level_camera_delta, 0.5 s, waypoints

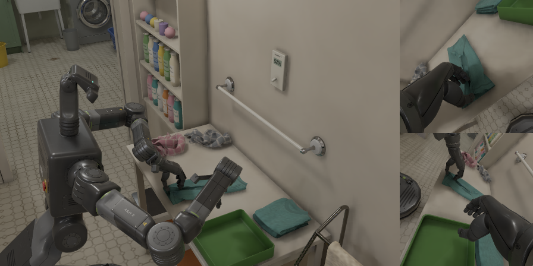R 34 948 1153, 0 100 0, -19 0 98, 44, tips 15 17 124, 21 77 125, 4 77 126, -13 77 122, -27 79 109. L -134 1058 1373, -1 100 0, -95 -1 -31, 35, tips 15 -22 124, 21 -72 126, 4 -72 125, -12 -73 122, -28 -74 109. Base. Camera 1841, -1 50 86, 100 2 0

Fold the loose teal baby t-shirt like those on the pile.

R500500500500500500501t500500500i500500500m500499500r500500500l500500500 L500526502500500500500t500500500i500501500m500500500r500500500l501500500 B500500500
